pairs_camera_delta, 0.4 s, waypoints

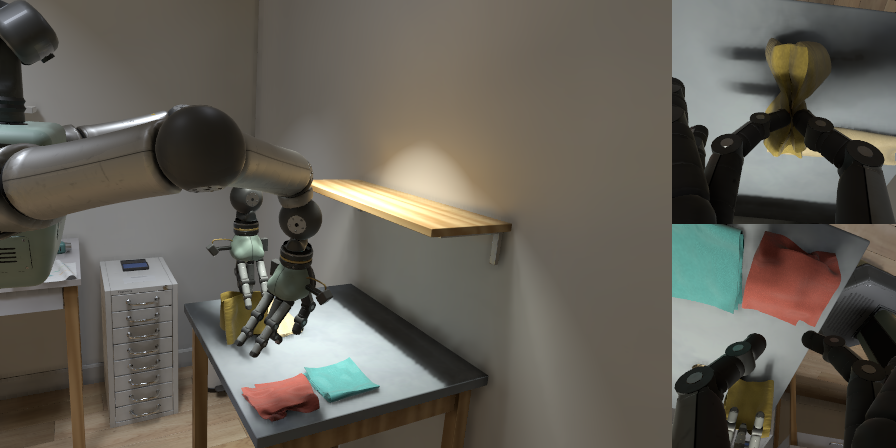R -93 207 924, -13 93 34, -65 18 -74, 31, tips 0 -25 145, 23 103 129, 0 23 146, -23 98 133. L -221 166 1170, -5 98 19, -49 -19 85, 0, tips 0 17 144, 23 -86 142, 0 -1 145, -23 -78 145. Base. Camera 560, 7 -97 -22

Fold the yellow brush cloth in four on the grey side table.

R: position x=+0 y=+0 z=+0 grip=-1 thumb thumb_x=+0 thumb_y=+0 thumb_z=+0 index index_x=+0 index_y=+0 index_z=+0 middle middle_x=+0 middle_y=+1 middle_z=+0 ring ring_x=+0 ring_y=+4 ring_z=-4 | L: position x=+1 y=-11 z=-2 rotation rx=-0.3 ry=+0.0 rz=-0.2 grip=-1 thumb thumb_x=+0 thumb_y=-25 thumb_z=-12 index index_x=+0 index_y=-1 index_z=+0 middle middle_x=+0 middle_y=+34 middle_z=-25 ring ring_x=+0 ring_y=-1 ring_z=-1 | base forward=+0 left=+0 turn_left=+0.0
